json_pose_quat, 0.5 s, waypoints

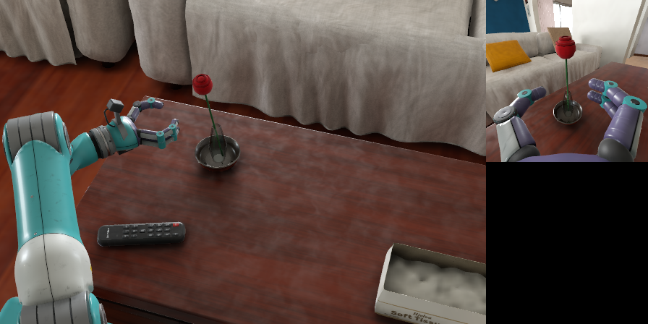R 613 96 191, 74 -67 0, -67 -74 1, 55, tips 0 -35 113, 10 34 114, -10 35 114. Camera -274 -364 1124, 64 22 -74, 30 -95 -2
{"arm": {"position": [0.613, 0.096, 0.191], "rotation": [0.257, 0.660, -0.250, 0.660], "gripper": 0.055, "thumb": [0.000, -0.035, 0.113], "index": [0.010, 0.034, 0.114], "middle": [-0.010, 0.035, 0.114]}}

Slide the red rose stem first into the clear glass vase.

{"arm": {"position": [0.609, 0.099, 0.191], "rotation": [0.259, 0.659, -0.251, 0.660], "gripper": 0.056, "thumb": [0.000, -0.036, 0.112], "index": [0.010, 0.034, 0.113], "middle": [-0.010, 0.034, 0.113]}}
